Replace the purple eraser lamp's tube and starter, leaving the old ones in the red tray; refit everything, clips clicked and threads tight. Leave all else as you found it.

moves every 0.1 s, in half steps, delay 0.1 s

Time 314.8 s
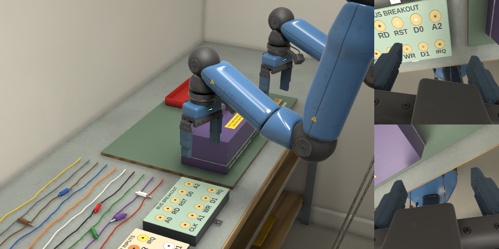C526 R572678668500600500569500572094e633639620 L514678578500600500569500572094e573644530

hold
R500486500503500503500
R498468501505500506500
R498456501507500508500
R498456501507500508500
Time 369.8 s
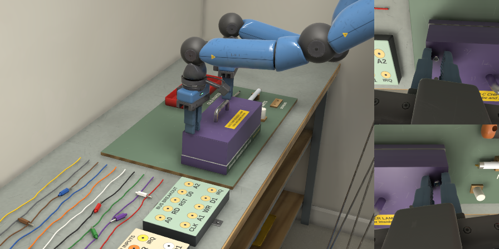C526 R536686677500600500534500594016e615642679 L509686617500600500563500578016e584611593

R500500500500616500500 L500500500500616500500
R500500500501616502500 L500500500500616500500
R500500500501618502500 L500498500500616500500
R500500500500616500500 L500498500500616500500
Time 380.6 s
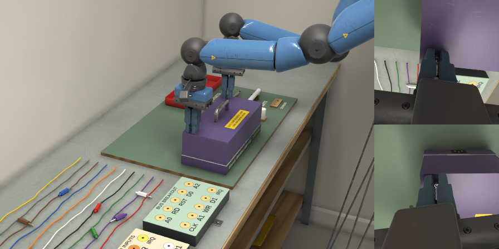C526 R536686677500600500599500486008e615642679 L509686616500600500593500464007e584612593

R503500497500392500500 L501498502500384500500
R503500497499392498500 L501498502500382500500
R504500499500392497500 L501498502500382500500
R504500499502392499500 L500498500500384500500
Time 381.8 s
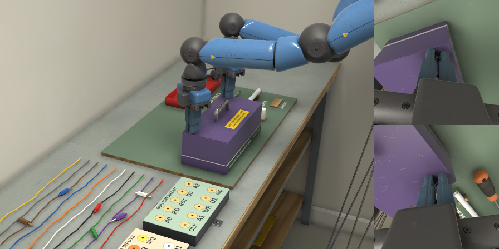C526 R536686677499600500429499571008e615642679 L509686617500600500432500574007e584611593

R504500502500392500500 L500498500500384500500
R504500502500392500500 L500498500498384501500
R503500503502392499500 L500498500498384501500
R503500503502392499500 L500498500500384500500
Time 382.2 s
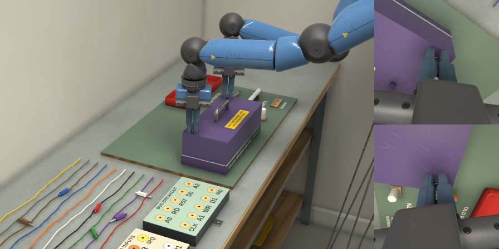C526 R536686677500600500400500495008e615642679 L509686617500600500400500493007e584611593

R503500503500394500500 L500498500500384500500
R503500503500394500500 L500498500500384500500
R501500502501392502500 L501500502500410500500
R501500502501392502500 L501500502500458500500
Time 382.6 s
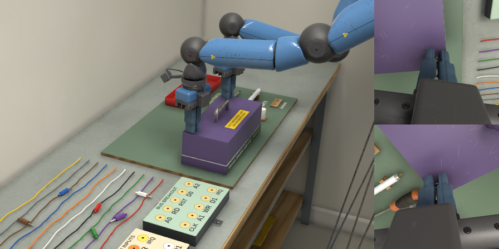C526 R537686677500600500436500423008e615642679 L509685617500600500440500420007e584611593

R501498502500416500500
R501496502500460500500
R500494500 L500500500500500500500
R500494500
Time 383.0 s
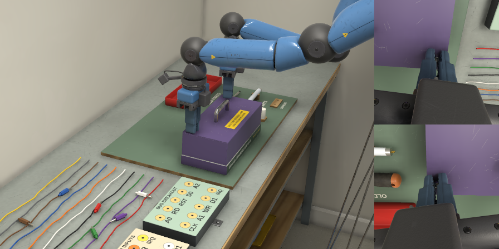C526 R537685677500600500480500402008e615642679 L509685617500600500449500414007e584611593

R500492500
R501490502
R500490500
R500488500
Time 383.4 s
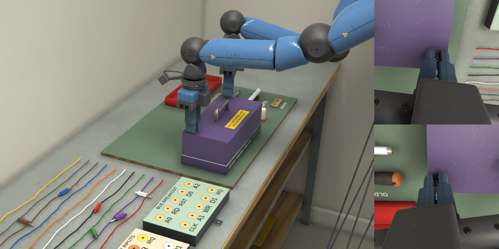C526 R537684677500600500479500402008e615642679 L509685617500600500449500414007e584611593

R500486500
R500488500
hold
R500496500
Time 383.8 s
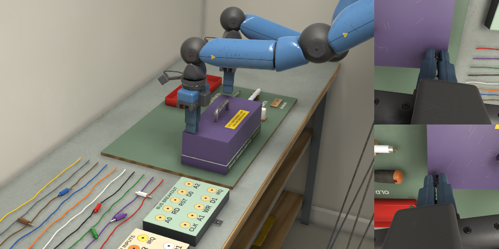C526 R537681677500600500479500402008e615642679 L509685617500600500449500414007e584611593

R500498500
hold
hold
L502498499500500500512
hold
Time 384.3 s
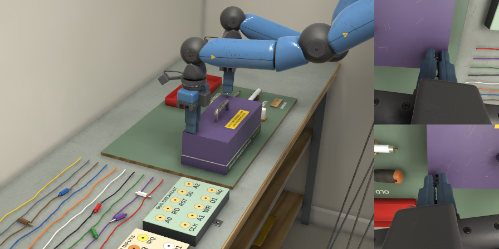C526 R537681677500600500479500402008e614642679 L509685617500600500449500414007e584611593

hold
hold
hold
hold
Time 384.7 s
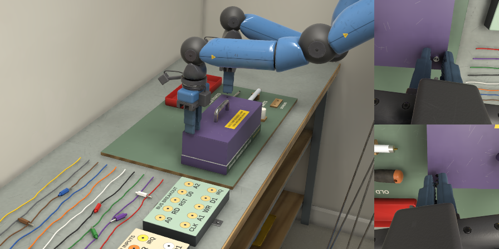C526 R537681677500600500479500402008e614642679 L509685617500600500449500414019e584612593

R509500508500508500500 L501492502500502500500
R523502523500524500500 L501476502500504500500
R541506541500544500500 L502468493500526500500
R561510558500562500500 L504470478500560500500
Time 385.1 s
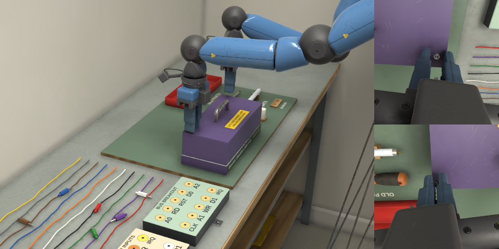C526 R539681679499600500471500404008e617642679 L509683617500600500448500415019e585612593

R570516569500574500500 L507480459500584500500
R572524570502578499500 L508492442500598500500
R569532567502580499500 L510500433500604500500
R568540566502578499500 L508502430500606500500
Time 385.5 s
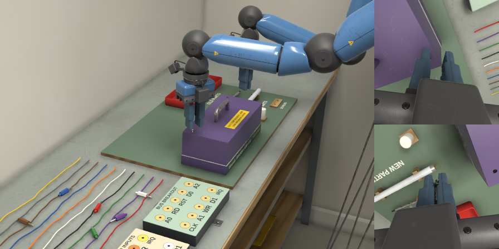C526 R553685694500600500426500433008e630645681 L510679608500600500409500458019e588617588

R567544564500578500500 L506502431500606500500
R565544565500578500500 L507500432500606500500
R565546565502576499500 L510500433500606500500
R565546565502576499500 L510500433498606501500
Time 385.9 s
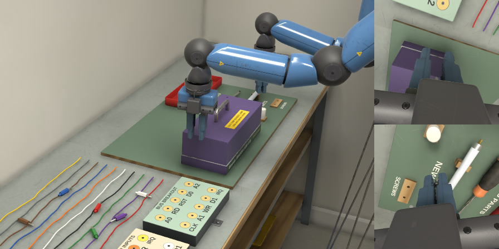C526 R568695708499600499401499487008e642646679 L512679593500600501407500537019e591622581

R556538555502566499500 L510500433498606501500
R540528540502548499500 L507500432499606498500
R524518524502528499500 L507502441499594498500
L506502455500572500500
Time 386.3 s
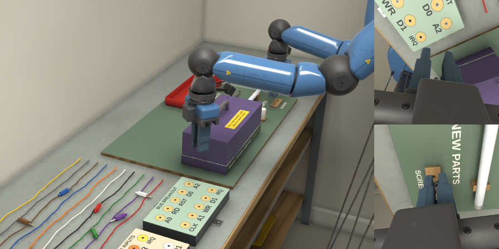C526 R580703720500600500407500536008e647646676 L514679578500600500463500593019e594625574

R501500502501502502500 L505500472500544500500
L501498489500518500500
hold
hold
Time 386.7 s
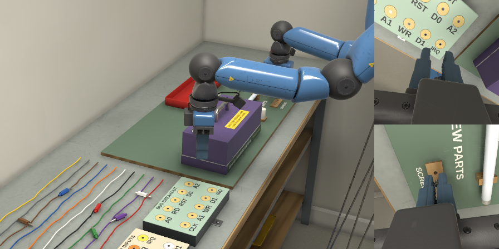C526 R581704721500600500409499541008e647646675 L515679571500600501499499600019e595625571

hold
hold
hold
R499498498
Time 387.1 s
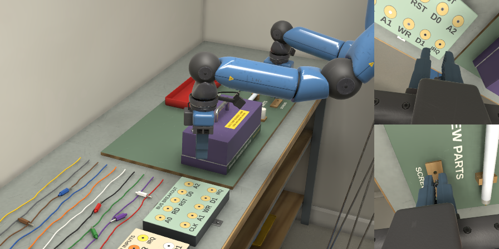C526 R581704721500600500409499541008e647646675 L514679571500600500499500600019e594625571

hold
R498500501
hold
hold
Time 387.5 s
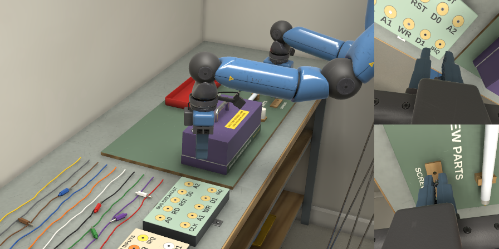C526 R581704721500600500409500541008e647646676 L514679571500600500499500600019e594625571

R503514497
R505526496499500498500
R503524497
R502516499
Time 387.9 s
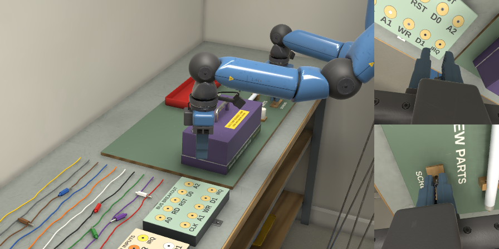C526 R582708721500600500409500541008e647646676 L514679571500600500499500600019e594625571

R502514499
R500512500
R500506500
R500502500
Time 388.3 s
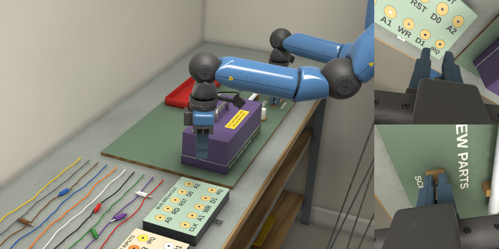C526 R582711721500600500409500541008e647646676 L514679571500600500499500600019e594625571

hold
hold
R500500500500500500513
hold
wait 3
